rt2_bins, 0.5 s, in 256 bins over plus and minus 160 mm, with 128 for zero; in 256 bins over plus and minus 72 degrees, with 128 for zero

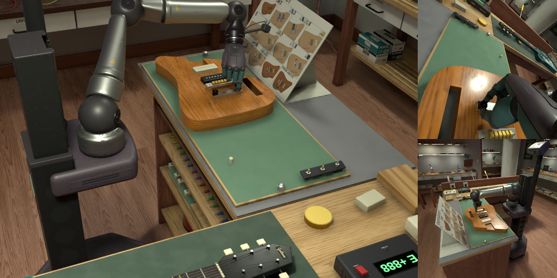R 533 62 939, -1 -1 -100, -40 -92 2, 3, tips 14 34 123, 16 59 125, 7 45 63, -10 43 56, -22 41 51. Base. Camera -184 -1321 1831, 33 74 -58, 92 -39 2

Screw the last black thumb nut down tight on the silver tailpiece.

0 129 128 128 128 128 128 224 121 109 134 126 147 134 128 128 128 128 128 128 128 128 128 128 128 128
